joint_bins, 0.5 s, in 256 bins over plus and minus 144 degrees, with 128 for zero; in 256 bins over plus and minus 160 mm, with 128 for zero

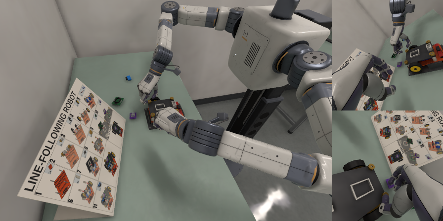R joints 89 33 -103 105 57 -50 52, 555 -30 93, 0 0 -100, 82 57 0, 16, tips 17 25 107, 17 69 108, 6 43 74, -10 40 66, -22 39 59. L joints 69 67 -70 103 121 -47 -49, 537 209 188, 13 -32 -94, -36 87 -34, 26, tips 15 -26 125, 24 -67 125, 7 -67 126, -10 -40 66, -21 -39 60. Torso joints 722. Base. Camera 646 549 657, -20 -65 -73, -97 25 4

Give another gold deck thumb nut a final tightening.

128 130 127 128 131 131 122 44 128 128 128 128 128 128 128 128 128 128 128 128 128 128 128 128 128 128 128 128 128 128 68 128 128 128 128 128 128 128 128 128 128 128 128 128 128 128 127 128 128 128
